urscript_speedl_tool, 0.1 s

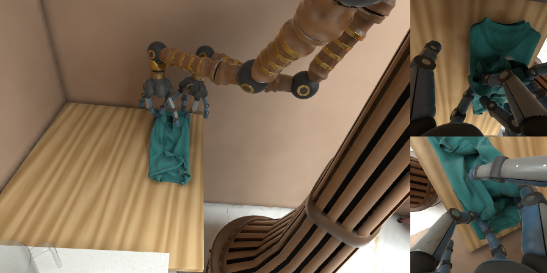R -11 710 1021, -23 96 -16, -41 6 91, 2, tips 0 -12 176, 116 0 177, 0 10 175, -116 0 177. L -131 709 999, 2 100 -6, 63 3 78, 2, tips 0 13 174, 116 0 177, 0 -9 172, -116 0 177. Camera 827, 7 63 77, 99 -12 0

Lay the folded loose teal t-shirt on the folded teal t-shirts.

speedl(in_tool([-0.025, 0.038, 0.012, 0.00, 0.00, 0.00]), a=5) # right
rq_move(255) # right
set_thumb([0.000, 0.000, 0.000]) # right
set_index([0.000, 0.000, 0.000]) # right
set_middle([0.000, 0.000, 0.000]) # right
set_ring([0.000, 0.000, 0.000]) # right
speedl(in_tool([0.030, 0.026, 0.013, 0.00, 0.00, 0.00]), a=5) # left
rq_move(255) # left
set_thumb([0.000, 0.000, 0.000]) # left
set_index([0.000, 0.000, 0.000]) # left
set_middle([0.000, 0.000, 0.000]) # left
set_ring([0.000, 0.000, 0.000]) # left
